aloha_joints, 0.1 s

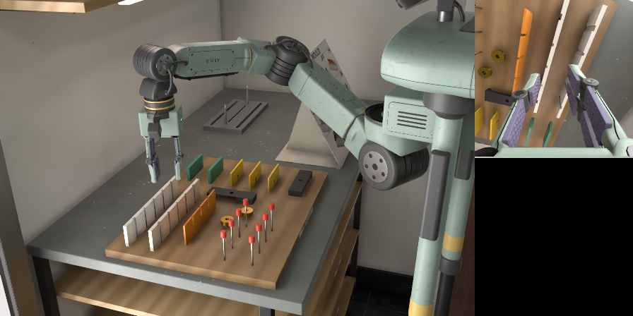R joints 24 114 -79 95 -64 98 -43, 657 232 150, -1 0 -100, 88 47 -1, 38. Torso joints 618. Base. Camera -77 1081 690, 49 -76 -42, -85 -53 -3
[0.422, 1.995, -1.380, 1.656, -1.116, 1.715, -0.755, 0.31, 0.618, 0.000, 0.000, 0.000]

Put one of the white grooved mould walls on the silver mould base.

[0.386, 1.985, -1.464, 1.566, -1.160, 1.668, -0.613, 0.27, 0.618, 0.000, 0.000, 0.000]
